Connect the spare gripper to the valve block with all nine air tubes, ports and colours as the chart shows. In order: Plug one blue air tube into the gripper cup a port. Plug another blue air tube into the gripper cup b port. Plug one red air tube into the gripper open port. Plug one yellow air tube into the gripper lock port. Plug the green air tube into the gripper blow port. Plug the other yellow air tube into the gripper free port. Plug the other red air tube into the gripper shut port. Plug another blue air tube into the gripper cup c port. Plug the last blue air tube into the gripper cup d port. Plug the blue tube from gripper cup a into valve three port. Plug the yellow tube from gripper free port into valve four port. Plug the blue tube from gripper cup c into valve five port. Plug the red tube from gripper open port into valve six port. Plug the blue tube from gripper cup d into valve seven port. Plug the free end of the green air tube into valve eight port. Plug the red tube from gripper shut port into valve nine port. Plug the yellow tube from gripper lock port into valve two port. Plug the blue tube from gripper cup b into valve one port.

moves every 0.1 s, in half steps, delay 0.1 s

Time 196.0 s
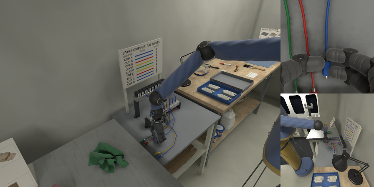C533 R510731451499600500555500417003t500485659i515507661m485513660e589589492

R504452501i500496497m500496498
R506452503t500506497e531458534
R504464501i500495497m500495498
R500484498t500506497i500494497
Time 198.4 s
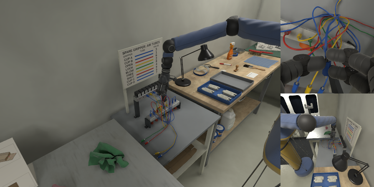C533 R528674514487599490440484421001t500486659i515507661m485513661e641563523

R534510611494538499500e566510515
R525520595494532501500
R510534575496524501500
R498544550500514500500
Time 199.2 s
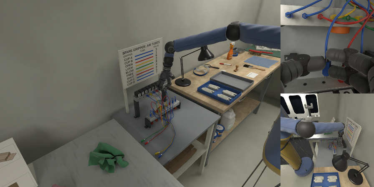C533 R531688541485598489422481440001t500486659i515507661m485513661e642572523

hold
hold
hold
hold
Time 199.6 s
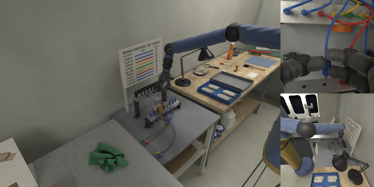C533 R530689542484598489422481440001t500486659i515507661m485513661e642572523

hold
R499500496
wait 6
R500498502
R497498506502498500500
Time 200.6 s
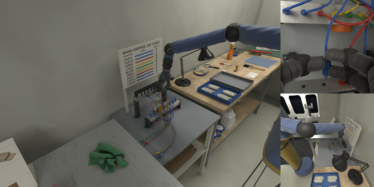C533 R530689542484598489422481440001t500486659i515507661m485513661e642572523

R497500506
R497500504
R495498503
R495498503
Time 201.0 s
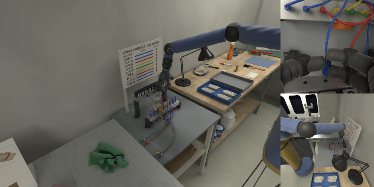C533 R530689544484598490423481439001t500486659i515507661m485513661e641572523

R495500503
R493500503
R493500503
R493500505
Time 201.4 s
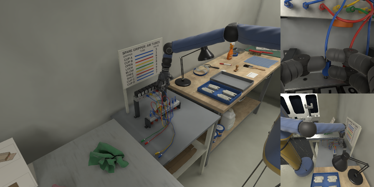C533 R529689545484598490423481440001t500486659i515507661m485513661e639572522

R491500507
R488498510
R488498510
R488498512
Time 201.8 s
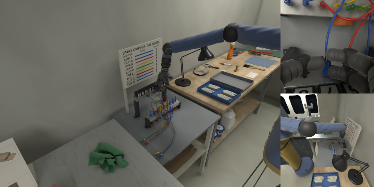C533 R527689546484598489423481440001t500486659i515507661m485512661e637573522

Rt500514491i500487492m500488493
hold
hold
R496500499t500513492i500490493m500490494
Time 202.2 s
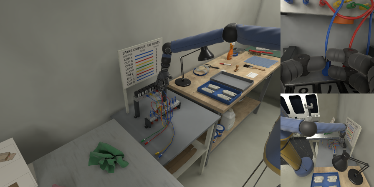C533 R527689547484598489423481439001t500486659i515507661m485512661e637573521

R497500493t500506495i500498496m500496496
Rt500498499i500507499m500503499
R497496493t500495500i500510499m500505500
R501480496t500495500i500510499m500506500e523486506
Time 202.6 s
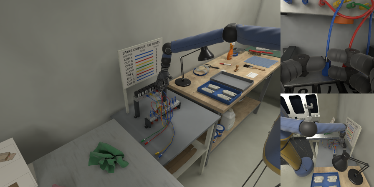C533 R527689546484598490423481439007t500484658i515512660m485514660e637573522

R503464496500498500500t500495500i500506500m500506500
R500450486500494500500t500498500m500503500
R493450468500488498500m500500501
R474464435502476498500t500501500m500499500
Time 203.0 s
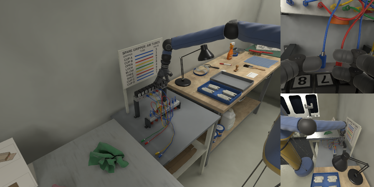C533 R527679544485598489426481436016t500480659i515518660m485519660e638566522

R455482405505466497500m500499500
R446494387503460496500
R444496385503460496500
R446496386503460496500e452484482
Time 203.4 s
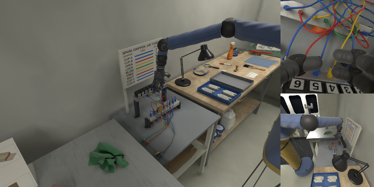C533 R517677522489599489446485417015t500481658i515518660m485518660e627564518

R446496386501458496500
R446494386501458496500
R446498386500458498500
R446496386500458498500e450490473
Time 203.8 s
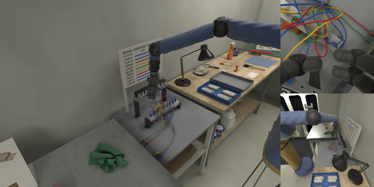C533 R505676497495599487475487404015t500481658i515518660m485518660e610560510

R446498386498460498500e446488469
R446508387498458498500
R448522390498454498500
R454548399496452497500
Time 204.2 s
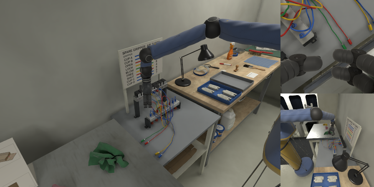C533 R494678473502599486507486401015t500481658i515518660m485518660e591559497

R460570412496450499500
R471594430496452499500
R479608446496456499500e464548461
R485616457496460499500
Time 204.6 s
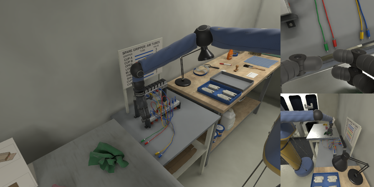C533 R488697457509598484541482411015t500481658i515518660m485518660e576569483

R488616463496462501500
R492608472496472501500
R495594483498484502500
R499572492
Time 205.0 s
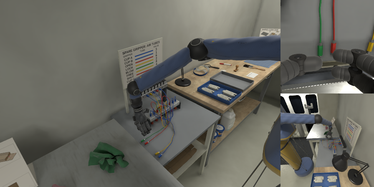C533 R486720451513598483559478422015t500481658i515518660m485518660e568584471

R500552498502498502500
R500526500
R498508498502500500500
hold
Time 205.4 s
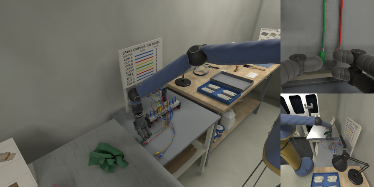C533 R486726451512598483560479423015t500481658i515518660m485518660e567588469

hold
R500502498
hold
R500504500
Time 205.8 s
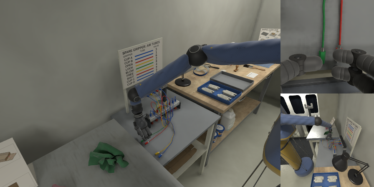C533 R486726451512598483560479423015t500481658i515518660m485518660e567588469

R500504500
hold
hold
R502518498
R502534500500502500500
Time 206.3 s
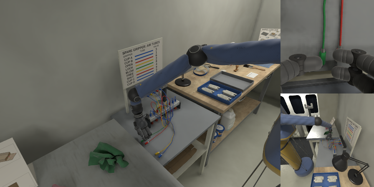C533 R486727451512598483560479423015t500481658i515518660m485518660e567589469

R502534500
R500524500
R498520498
R498518500502500500500
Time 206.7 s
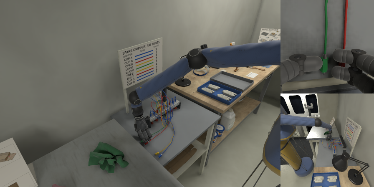C533 R486733451512598483560479422015t500481658i515518660m485518660e567594466

R497512504506500503500
R495506505509500508500
R493502505509500508500
R493502505507500505500
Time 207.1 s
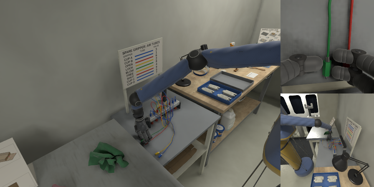C533 R486735453509599487560484422014t500481658i515518660m485518660e568594468

R496502501506500503500
hold
hold
hold
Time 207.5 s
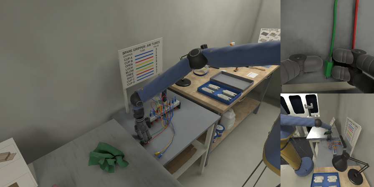C533 R485735453507599490560488421014t500481658i515518660m485518660e568593469

Rt500504500i500496500m500495500
hold
Rt500504500i500495500m500495500
Rt500504500i500495500m500495500
Ri500495500m500495500
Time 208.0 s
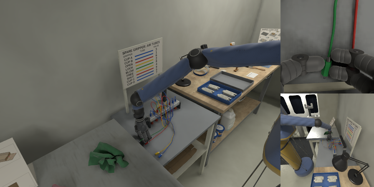C533 R485735453507599490560488421006t500485658i515513660m485513660e568593469

Rt500498500i500495500m500500499
Ri500495500m500501499
Ri500494499
Ri500494500
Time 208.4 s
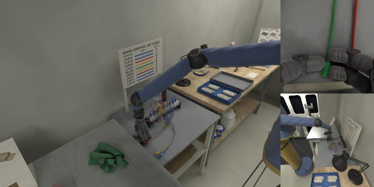C533 R485735453507599490560488421005t500484659i515509660m485513660e568593469

R498502498i500494499
Rt500503500i500499499m500499500
Rt500505499i500499498m500497499
R498496498t500505498i500499498
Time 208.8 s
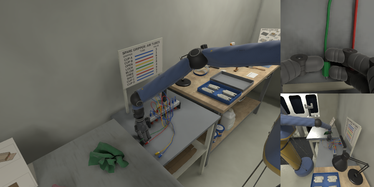C533 R485735453507599490560488421004t500483659i515506661m485514660e568593469

R500486498
R502472500i500497498m500497499
R502460502i500496498e523458542
R504452503t500504498m500496498
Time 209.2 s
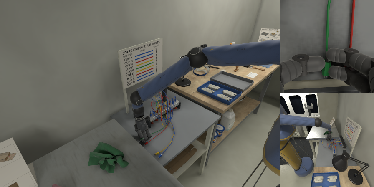C533 R485731453507599490560488421003t500485658i515508661m485513660e569588472

R504452501t500505498i500495497
R502464500m500495498
R500484500i500494497
Rt500506497
